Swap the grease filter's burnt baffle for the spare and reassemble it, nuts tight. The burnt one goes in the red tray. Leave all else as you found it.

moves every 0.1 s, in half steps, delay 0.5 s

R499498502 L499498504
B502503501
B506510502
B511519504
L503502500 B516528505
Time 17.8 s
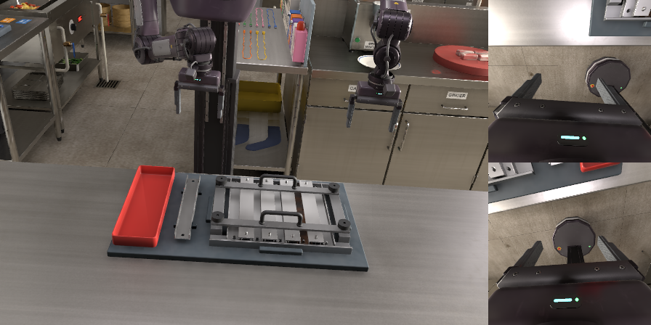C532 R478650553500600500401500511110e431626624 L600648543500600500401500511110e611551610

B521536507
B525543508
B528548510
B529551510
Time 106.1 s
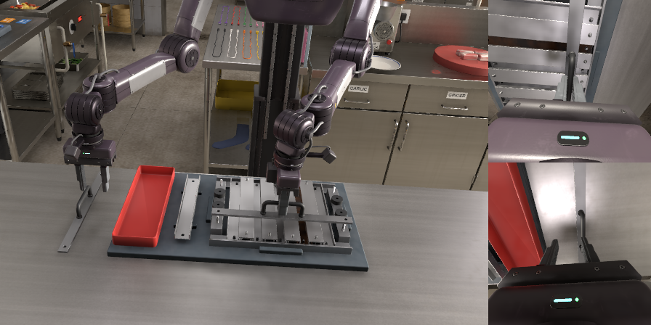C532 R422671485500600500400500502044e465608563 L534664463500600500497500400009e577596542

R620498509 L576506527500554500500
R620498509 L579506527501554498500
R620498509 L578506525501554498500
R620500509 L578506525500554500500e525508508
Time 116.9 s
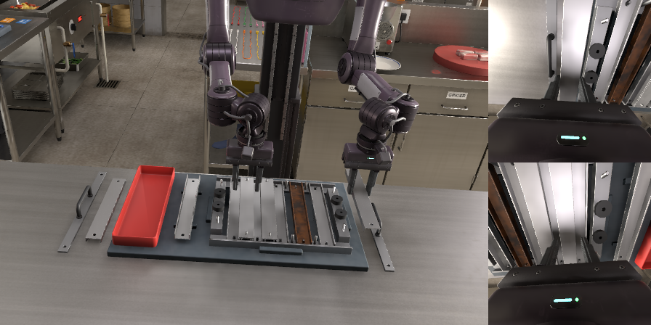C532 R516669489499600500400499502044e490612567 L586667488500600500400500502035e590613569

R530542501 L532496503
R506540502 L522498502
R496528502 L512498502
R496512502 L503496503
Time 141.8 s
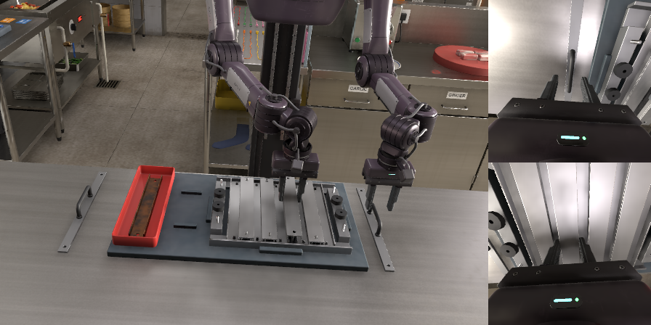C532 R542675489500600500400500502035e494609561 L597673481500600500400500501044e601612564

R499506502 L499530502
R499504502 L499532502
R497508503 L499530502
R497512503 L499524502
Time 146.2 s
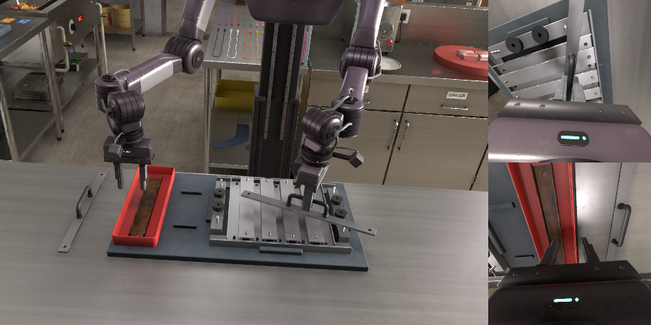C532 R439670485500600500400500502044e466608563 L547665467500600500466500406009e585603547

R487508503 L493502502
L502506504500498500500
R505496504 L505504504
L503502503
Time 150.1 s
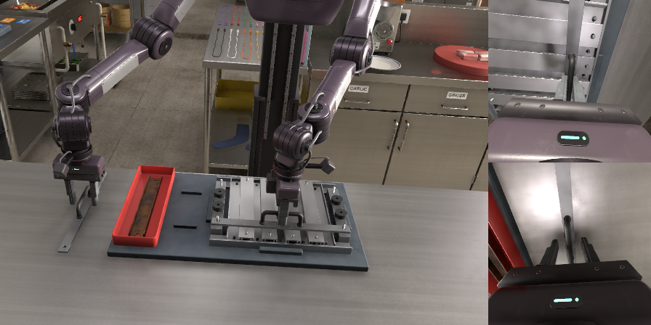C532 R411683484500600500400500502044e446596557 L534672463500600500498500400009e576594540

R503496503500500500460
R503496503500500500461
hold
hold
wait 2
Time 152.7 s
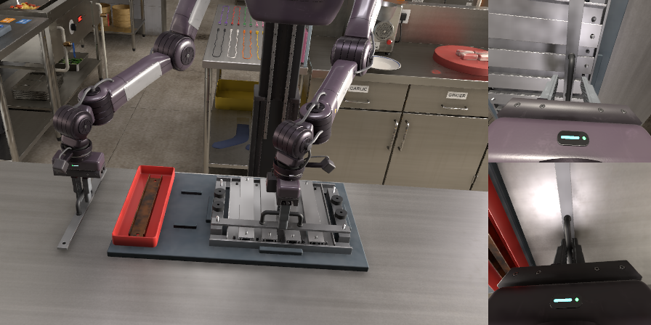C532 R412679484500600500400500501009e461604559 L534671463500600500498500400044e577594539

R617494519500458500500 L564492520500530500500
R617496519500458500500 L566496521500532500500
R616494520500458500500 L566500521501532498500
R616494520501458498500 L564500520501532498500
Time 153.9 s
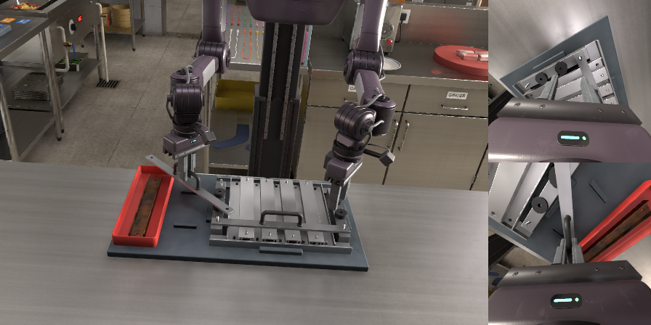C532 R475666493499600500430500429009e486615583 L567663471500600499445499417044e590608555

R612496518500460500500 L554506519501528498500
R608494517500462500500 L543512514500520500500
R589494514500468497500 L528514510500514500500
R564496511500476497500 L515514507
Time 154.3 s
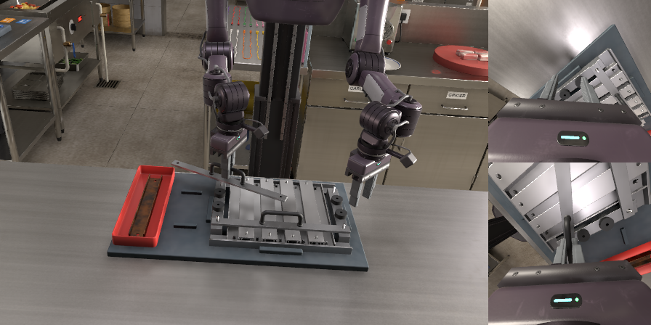C532 R504665498500600500460500408009e489616586 L584664476500600499424500436044e593609557

R535500508500486500500 L505508504500502500500
R512504505 L499502504
R499506502
R496506502500500497500
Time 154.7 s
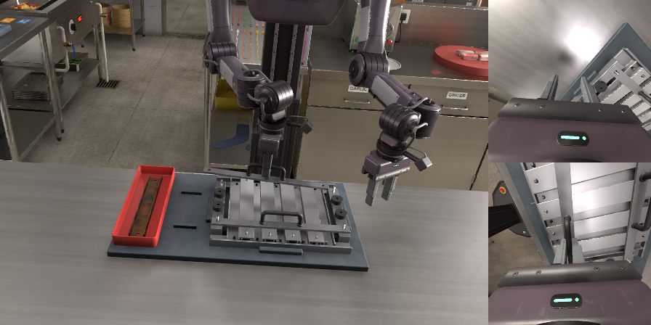C532 R528664501499600500489500401009e491615582 L595666479500600499413500451044e596610559

hold
R500500503500500500500
hold
L499498502
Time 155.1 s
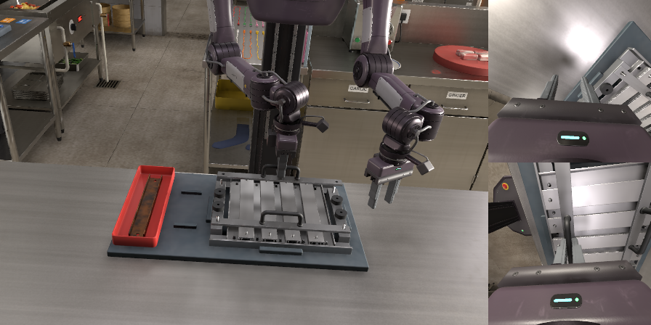C532 R535665502499600500498500400009e493615580 L596668479500600500412499453044e598610560

R496496502
R496498502
R493502502
R492502501
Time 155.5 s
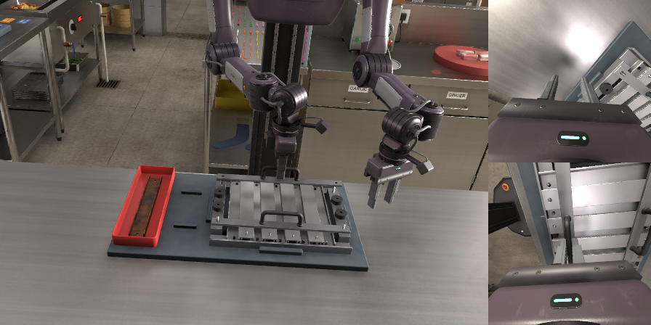C532 R535666502500600500499500400009e493615580 L596668479500600500412500453044e598610560

R496502502
R499504502
R499504502
R499504502
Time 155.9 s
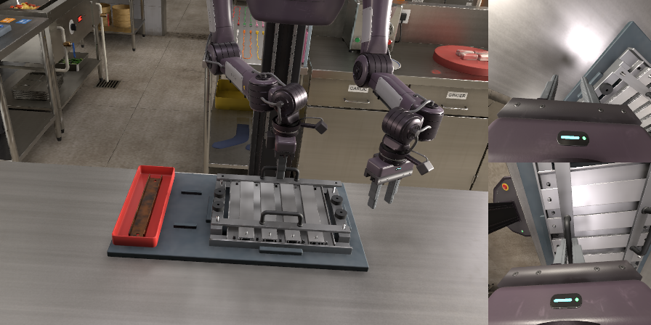C532 R535666502500600500498500400009e493615580 L596668479500600500412500453044e599610560

R497506503
R497508503
R499510502
R499508502
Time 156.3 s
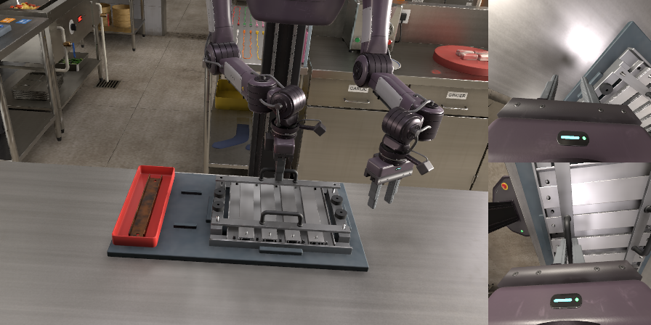C532 R534668502500600500498500400009e492615580 L596668479500600500412500453044e599610560

R499508502
R499508502
R499506502
hold
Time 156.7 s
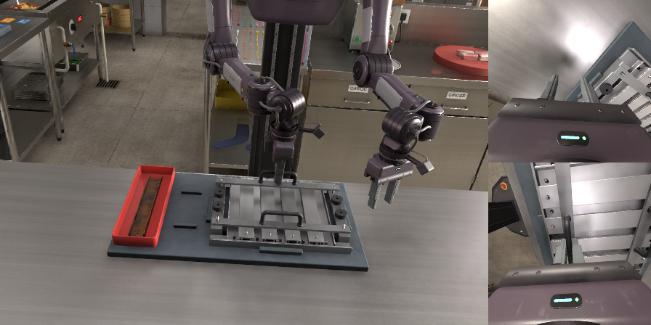C532 R534670502500600500498500400009e492615580 L596668479500600500412500453044e599610560

hold
hold
hold
R499500504500500500535
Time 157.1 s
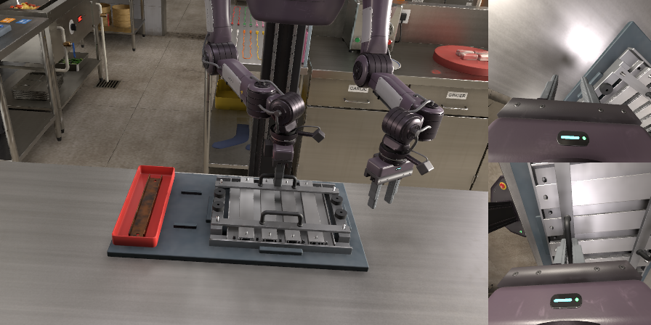C532 R534672502500600500498500400009e491615579 L596668479500600500412500453044e599610560

hold
hold
R499500502
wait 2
R497488500 L496498502
R494470501500502500500 L489498501
R481458492500508500500 L478498498
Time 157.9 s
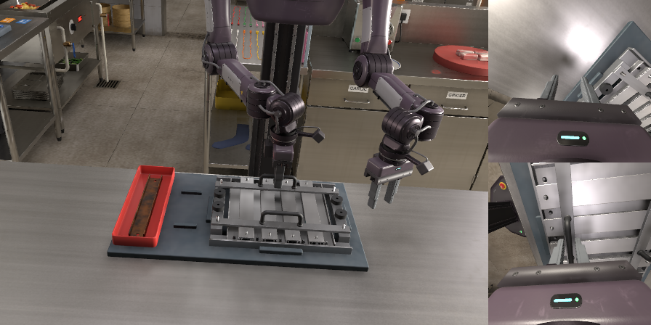C532 R534672502500600500498500400020e491615579 L596668479500600500412500453044e599610560

R459450474500514500500 L470500496
R433458455500522500500 L460502495
R415478443500530500500 L450502492
R403492438500534500500 L444502490
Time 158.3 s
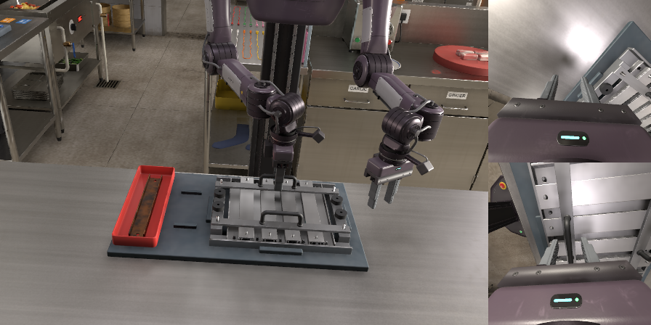C532 R534672502500600500498500400044e491615579 L596668479500600500412500453044e599610559

R400498436499534502500 L442502491
R408508439499532502500 L448502493
R420520446500528500500 L457500496
R439530460498522499500 L467500496
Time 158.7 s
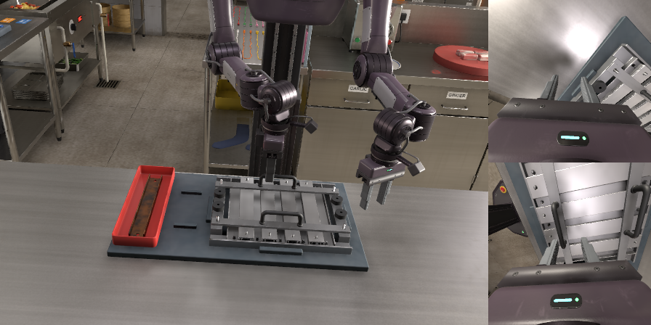C532 R526662496500600500488500401044e494614579 L590668478500600500412500453044e598610559

R467534480497512500500 L477500499
R487528494499504502500 L489498501
L496498502500502500500
hold
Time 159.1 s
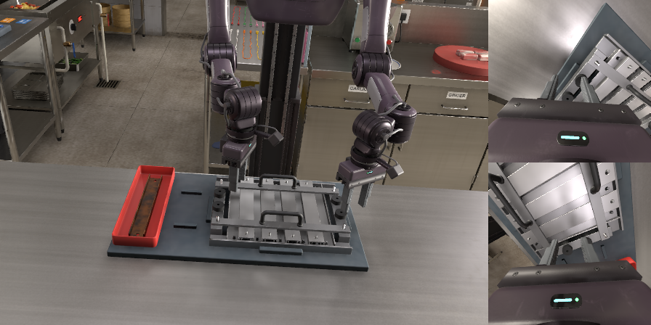C532 R507662483500600500466500406044e490613570 L579669476500600500412500453044e597609556

R502500504
hold
hold
hold
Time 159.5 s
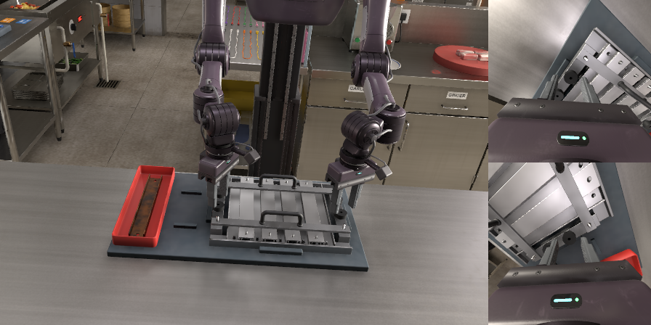C532 R495669476500600500453501412044e486611565 L572670475500600500412500453044e595608555

R497500503 L497498500
R496500502
hold
hold
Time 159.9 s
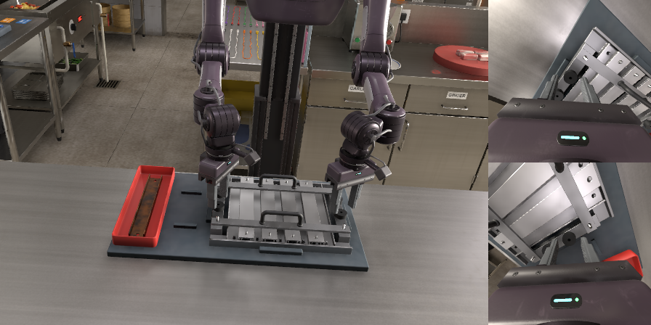C532 R496670476500600500453500412044e486611565 L572670475500600500411500454044e596608555

hold
R503508503 L497508503
R506518502 L497518503
R506522502 L500522503
R502520501 L502520501
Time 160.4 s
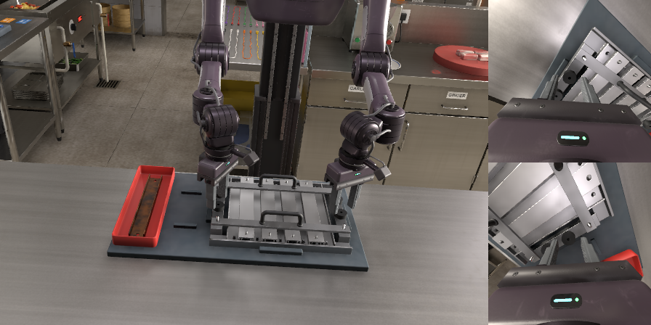C532 R495670476500600500453500412044e486611565 L572670474500600500411500454044e596608554

R500512503 L500514503
hold
L500498503
hold
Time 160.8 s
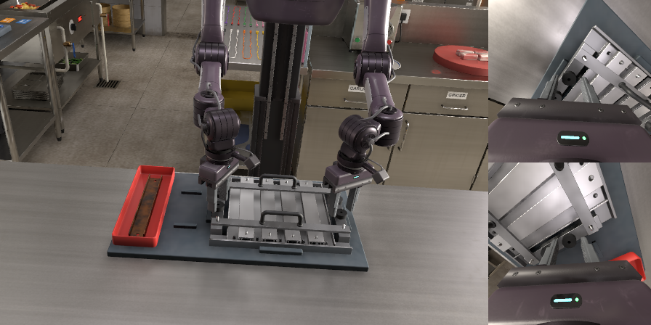C532 R496672476500600500453500412044e485611565 L571672474500600500411500454044e597608554

R500498503500500500460 L500498503500500500460
R500498503500500500460 L500498503500500500460
R500498503500500500460 L502498504500500500460
hold
L500498503
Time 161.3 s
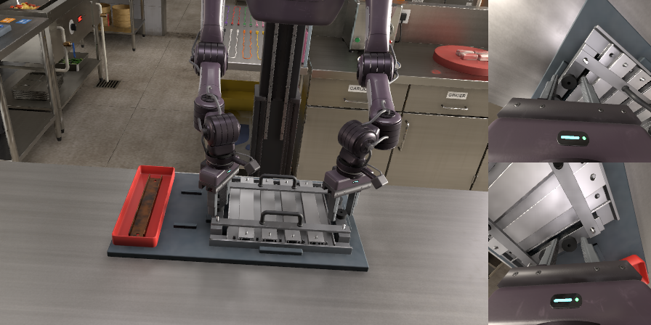C532 R496675476500600500453500412044e484611565 L572675474500600500411500454044e599608554

R500498503500500500468 L499498502500500500464
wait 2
R499498502500492500500 L500496503500492500500
R499496502500456500500 L500494503499454502500
R499490502500416500500 L500492503499416502500
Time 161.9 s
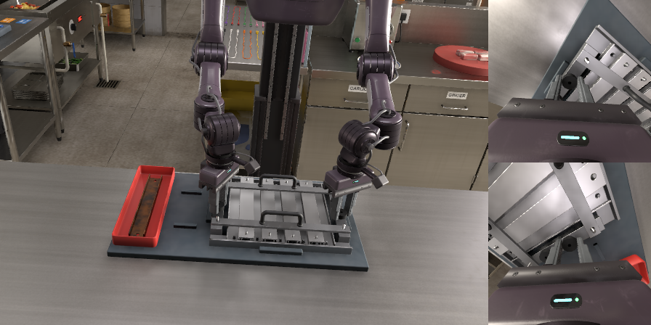C532 R496675476500600500453500412028e485611565 L572675475500600500411500454029e599608554

R500484500498398499500e494492485 L500486500500398500500
R500482497498396499500e497490479 L501482496501396498500
R500482490500396500500e492484465 L499482489498396499500
R500480482500396500500 L500482482498396499500
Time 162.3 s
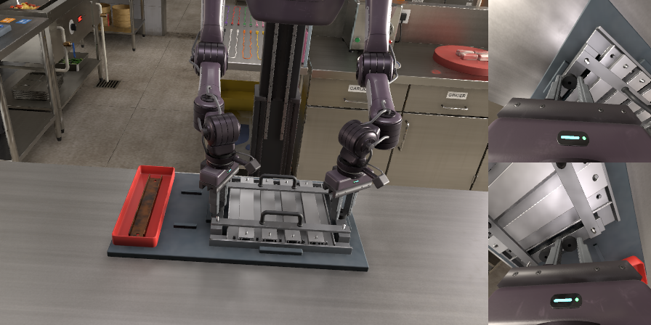C532 R496675476500600500460500409028e484611565 L572675474500600500415500447029e598608554

R502480473500396500500 L499482476500396500500
R501484470500396500500 L500482472500396500500
R502486473500396500500 L499486473498396499500
R499488476500396500500 L498488475498396499500
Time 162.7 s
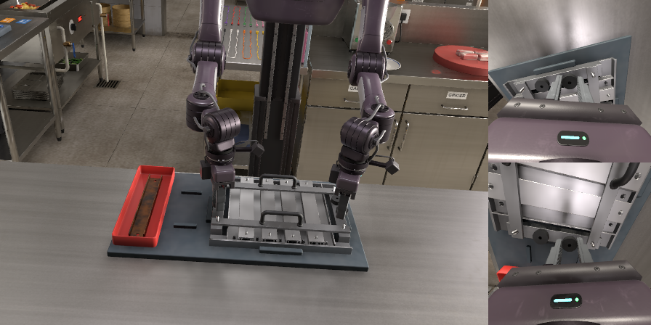C532 R496672475500600500535500406028e483610562 L572672474500600500476500403029e594610559

R501490480500396500500e478458448 L499490479500396500500
R500492484500396500500e482460456 L501492483500396500500e470478467
R502494488500396500500e482462462 L500494490498396499500e458470460
R501496493501404498500 L499494494498404499500e458466460
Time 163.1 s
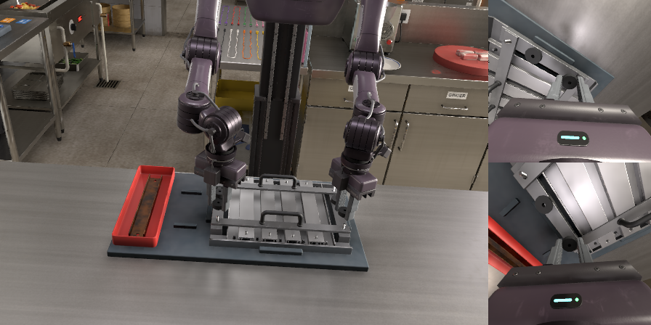C532 R496669469500600500592500460028e480604551 L572669468500600500553500415029e591609557

R500502500501442498500 L500502500500440497500
R500506503498480499500 L502508504501480498500
R502506504 L502506504e489490488
R503502503 L503502503e489490488
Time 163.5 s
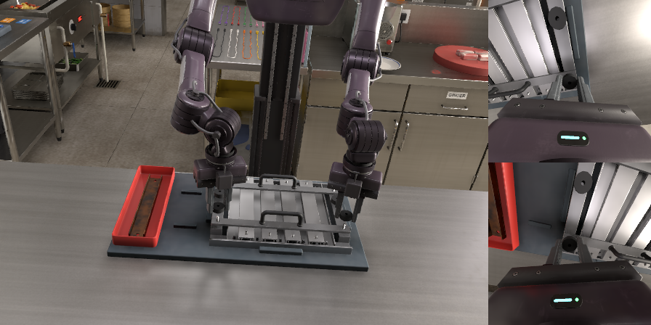C532 R496667464499600500592501539028e475596541 L571667462499600500598501480029e587606552

R503500503
L502500504
hold
hold
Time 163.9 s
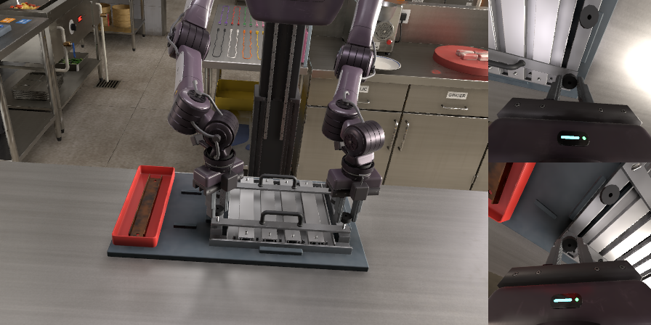C532 R496669463500600500572500569028e472592537 L571669462500600500599500517029e581602547

hold
hold
hold
R502496504
L503498503
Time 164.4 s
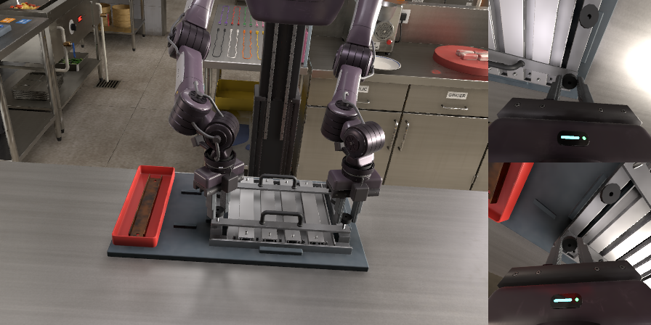C532 R496669463500600500572500569028e472592537 L571669462500600500599500516029e580601547

hold
L502498504
hold
R501500506 L502500504
R501502506 L503502503
R501504506 L500506503
R500506503 L500506503
R500506503 L503504503
hold
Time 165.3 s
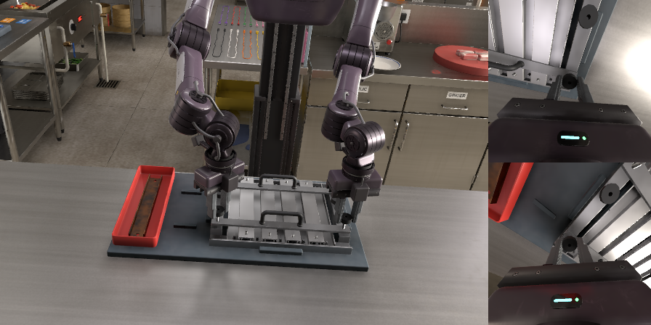C532 R496669463500600500572500569028e472592537 L571669462500600500599500516029e580601547

L502500504
hold
hold
R502504504500508500500 L502504504500506500500
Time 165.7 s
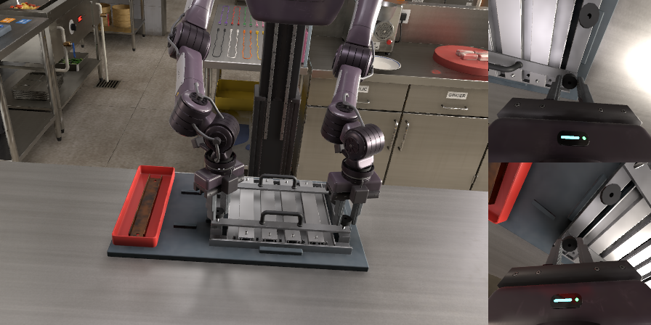C532 R496671463500600500572500569028e472592538 L571671462500600500599500516029e580601547

R502510504500520500500 L502510504500520500500
R502506504500558500500 L503508503498560499500e516508506
R502500504500598500500 L503502503500598500500e528514510
R502500504500614500500 L503498503500614500500
R502500504500618500500 L503498503498618499500
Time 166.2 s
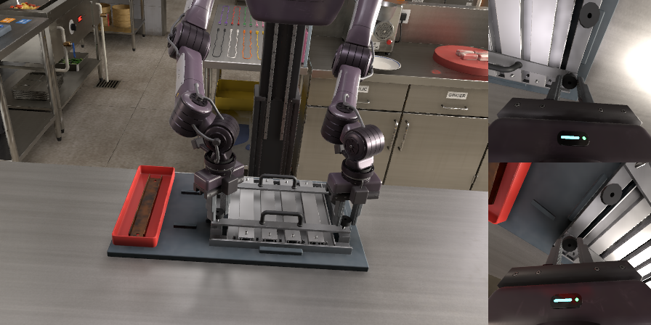C532 R496671463500600500573500568028e472592538 L571671462500600500599500516029e580601547

R502500504500618500500e527526527 L503498503498618499500
R502500504500618500500 L503498503500618500500
R502500504500618500500 L503498503500618500500
R502500504500618500500 L503498503498618499500
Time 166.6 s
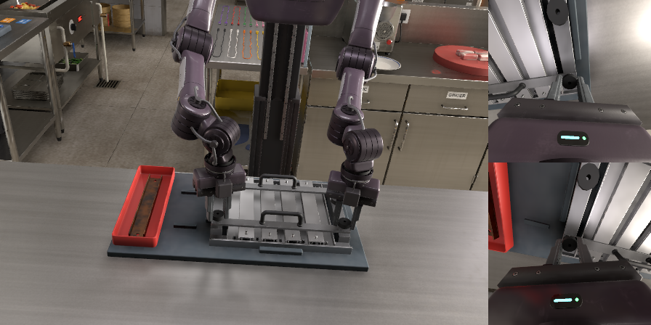C532 R496673463500600500598500522028e474595540 L571673462500600500593500463029e583603549

R502500504500620500500 L503498503498618499500
R502500504500620500500 L503498503498618499500
R502500504500618500500 L503498503498618499500
R503500503500618500500 L504498501500618500500e523484472
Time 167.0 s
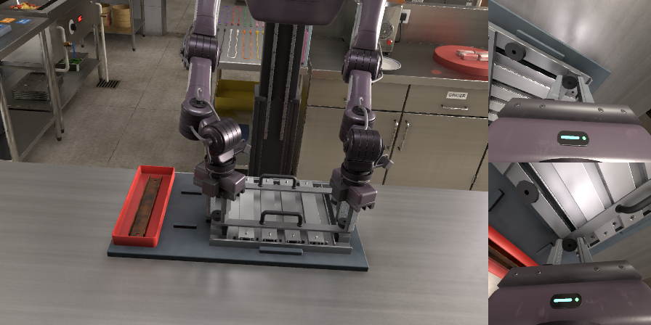C532 R496673463500600500578500438028e479601547 L571673462500600500529500404029e587605551

R503500503498618499500 L504498501500618500500
R503500503498618499500 L504498501498618499500
R503500503498618499500 L504498501498618499500
R503500503498618499500 L503498503500618500500
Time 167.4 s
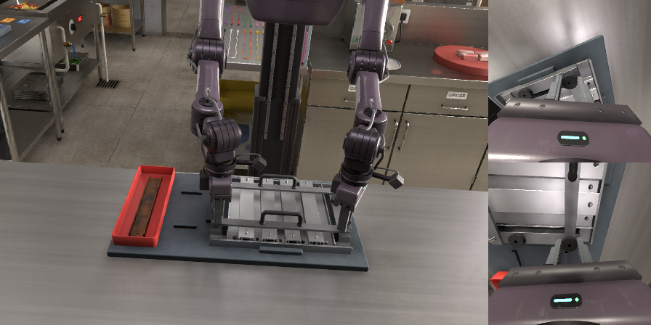C532 R496673463500600500499500400028e484605552 L571673462500600500444500417029e591605550

R503500503500618500500 L503498503500620500500
R503500503500618500500e529484480 L503498503498618499500e524460458
R503500503498618499500 L503498503498618499500
R502500501498618499500 L503498503500618500500
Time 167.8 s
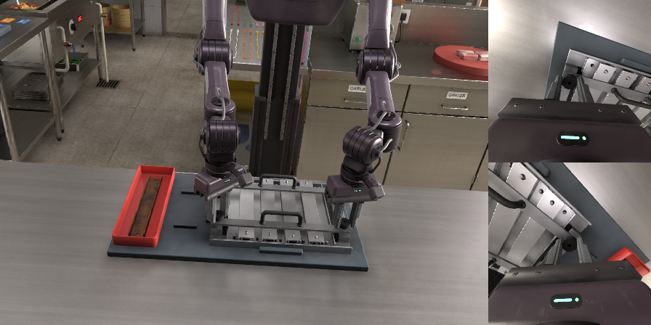C532 R496673463500600500429500430028e488606554 L571673462500600500402500482029e595603545

R502500501500618500500 L503498503498618499500
R502500501500618500500 L503498503498618499500
R502500504498618499500e522480479 L503498503498618499500
R502500504498618499500e512488489 L503498503498618499500
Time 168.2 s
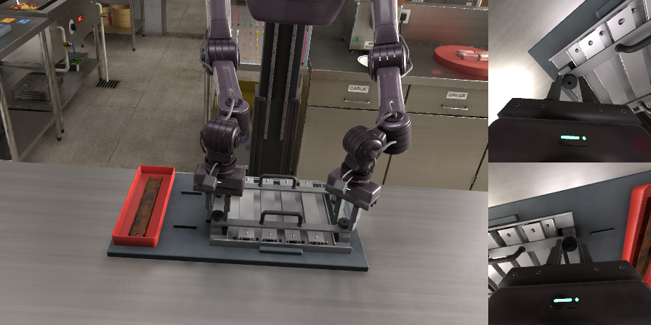C532 R496673463500600500403500523028e492605552 L571673462500600500432500574029e600597538

R502500504500618500500e505492491 L503498503498618499500
R502500504500618500500e501496493 L503498503498616499500
R502500504498618499500e501498496 L503498503498618499500
R502500504500618500500e501496496 L503498503498618499500
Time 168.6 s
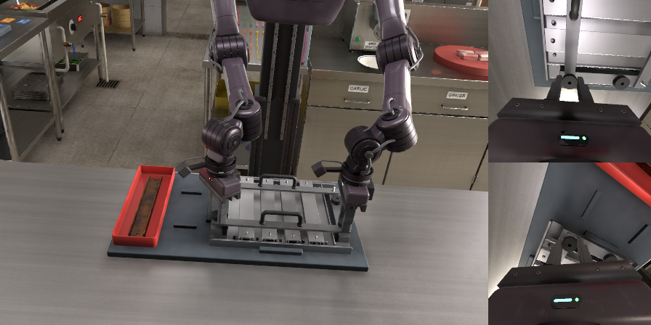C532 R496673463500600500447500585028e498601547 L571673462500600500504500600029e603590532

R502500504500616500500e501494496 L503498503498616499500
R502500504500616500500e501496496 L503498503498618499500
R502500504500618500500e501496493 L503498503498618499500
R502500504500610500500e502494494 L503498503500610500500
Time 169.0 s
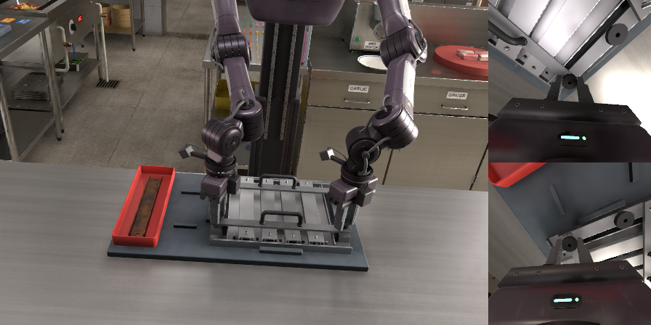C532 R496673463500600500544500590028e499600547 L571673462500600500587500550029e605585528

R502500504500568500500 L505498504500568500500
hold
R502500504500504500500 L505498504500504500500
hold
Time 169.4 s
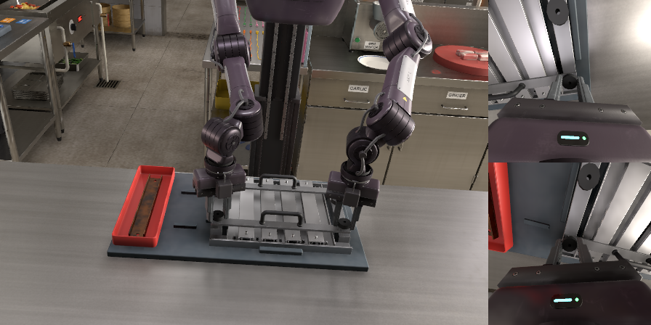C532 R496673463500600500598500522028e499600547 L571673462500600500593500463029e605581525

hold
L502498504500500500500
hold
hold
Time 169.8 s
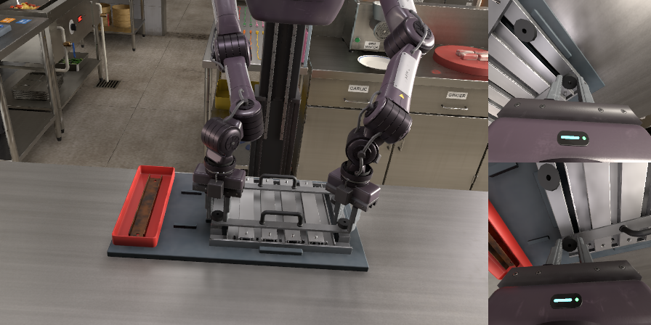C532 R496673463500600500598500481028e500599546 L571673462500600500570500429029e605578524

hold
L502498504500500500500
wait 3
R502500504500496500511 L502498504500498500510
R502500504500492500500 L502498504500490500500
R502498504499478502500 L505498504500476500500
R502498504499440502500 L505498504500440500500
R502498504500400500500 L502498504500402500500
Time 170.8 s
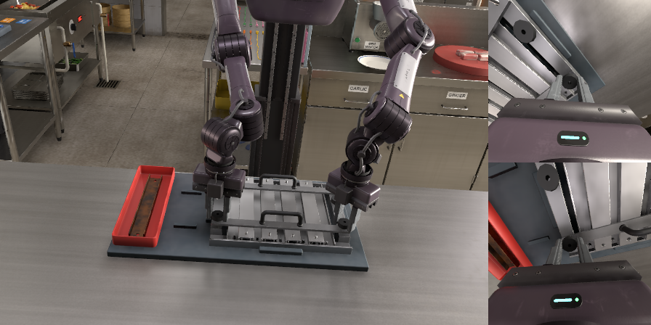C532 R496673463500600500598500480028e500599546 L571673462500600500569500428029e605578524

R499496502500384500500 L499496504499384502500
R497498503500384500500 L496496505500382500500
R497498503500384500500 L497498503500382500500
R499498502500384500500 L497498503500382500500
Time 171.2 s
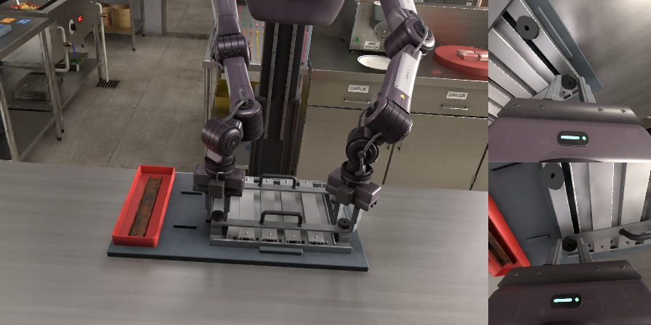C532 R497673463500600500600500493035e499600547 L572673462500600500579500438038e605579524

R499496502498384499500 L500498503500384500500
R500498503498384499500 L500498503500384500500
R500498503500384500500 L502498504500382500500
R499498502500384500500 L499498504500382500500e487522515
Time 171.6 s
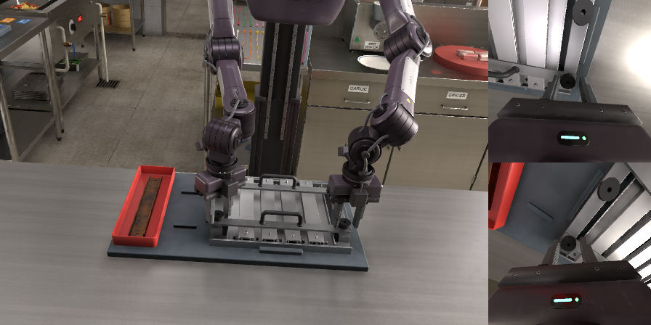C532 R497673464500600500570500572039e494603551 L572673462500600500598500520039e606582526

R500500503501384498500 L499498504500384500500
R499498502501384498500e478488479 L499498504500384500500
R499498502500384500500 L500498503500384500500
R500498503500384500500 L500498503500384500500
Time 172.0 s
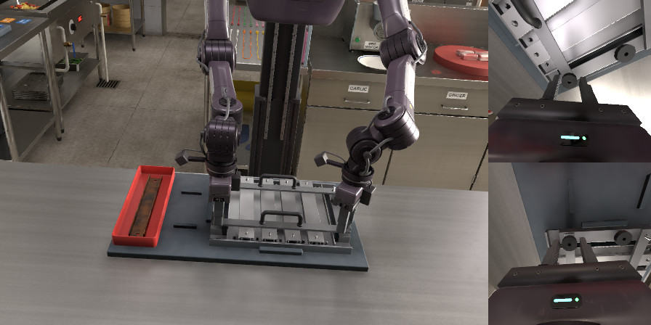C532 R497673463500600500487500599039e490606554 L572673462500600500545500589039e605586529

R502498504501384498500 L499498502500384500500
R500496503500382500500 L500498503500382500500
R500498503500384500500 L499498504500384500500
R500498503501384498500 L499498504500384500500
